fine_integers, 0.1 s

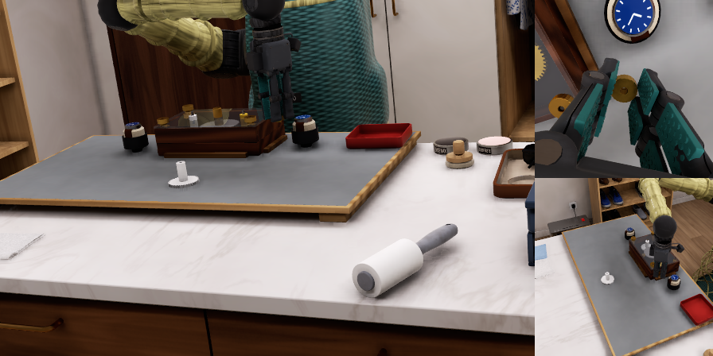R 777 121 126, 0 0 -100, 72 69 -1, 22. Camera 2530 616 540, -91 -28 -29, -25 96 -13
77710,12131,12613,-12313,-28873,78,2218

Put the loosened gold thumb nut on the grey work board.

80567,13103,10488,-18661,-25358,-22,1245
